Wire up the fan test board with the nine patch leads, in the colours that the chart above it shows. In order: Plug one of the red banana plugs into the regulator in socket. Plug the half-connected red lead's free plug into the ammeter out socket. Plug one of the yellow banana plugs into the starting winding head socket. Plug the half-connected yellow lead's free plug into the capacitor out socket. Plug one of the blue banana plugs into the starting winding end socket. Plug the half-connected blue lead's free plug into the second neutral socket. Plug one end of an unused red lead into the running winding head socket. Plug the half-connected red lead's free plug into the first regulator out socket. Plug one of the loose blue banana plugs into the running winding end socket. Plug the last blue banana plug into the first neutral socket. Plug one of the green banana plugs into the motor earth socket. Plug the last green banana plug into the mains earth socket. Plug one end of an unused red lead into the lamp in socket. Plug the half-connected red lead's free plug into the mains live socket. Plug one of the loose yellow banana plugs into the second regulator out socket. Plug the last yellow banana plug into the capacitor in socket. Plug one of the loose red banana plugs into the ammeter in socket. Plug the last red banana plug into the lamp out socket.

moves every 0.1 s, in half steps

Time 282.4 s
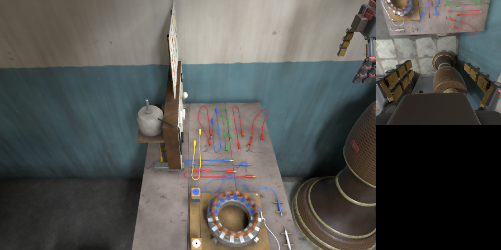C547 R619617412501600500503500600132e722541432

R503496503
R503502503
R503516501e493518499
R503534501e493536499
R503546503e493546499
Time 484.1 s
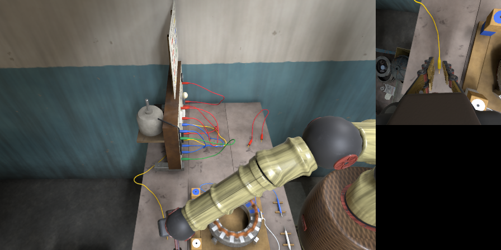C547 R471732338475592531594515531023e569603330

R504500507496420493500
R503502510499422494500
R503500510499428494500
R502500508500432496500
R500498509502436495500
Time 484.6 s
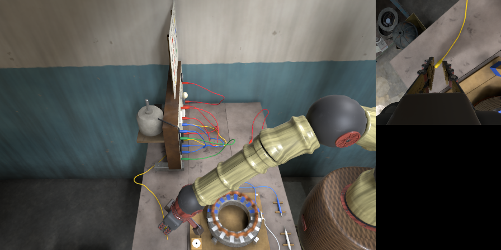C547 R471733340466594509554512583023e572596339

R502500508502438495500
R501500506502438495500
R502500508502436495500
R502500508504434495500
R499500507504430495500
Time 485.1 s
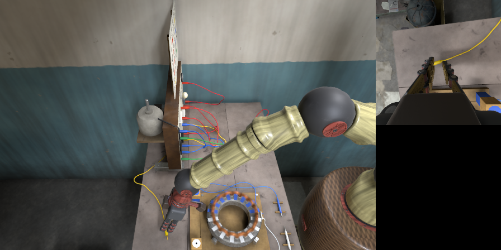C547 R471734342471595492500508600023e570596345

R498500505504424495500
R499500507505420497500
R499502507505420497500
R498500505506420499500
R498502505506420499500
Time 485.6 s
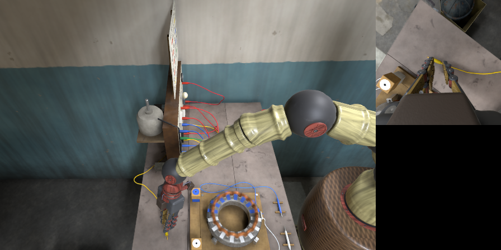C547 R470735343484597480433505574023e565603351

R498500505507420501500
R498500505507420501500
R500500504508420503500
R499500503508422503500
R499500503506432503500
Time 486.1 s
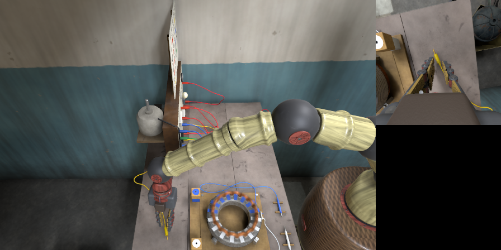C547 R469736343498598479402501518023e559610351

R499500503504448503500
R501498502501468502500
R503496501501486502500
hold
hold
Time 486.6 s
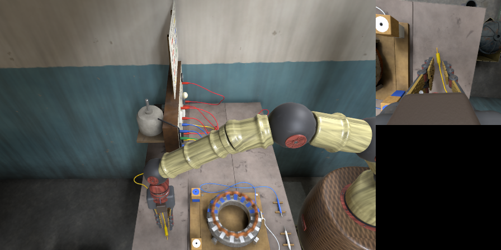C547 R469736343502598481400500491023e558612351

hold
hold
hold
R500496504
hold
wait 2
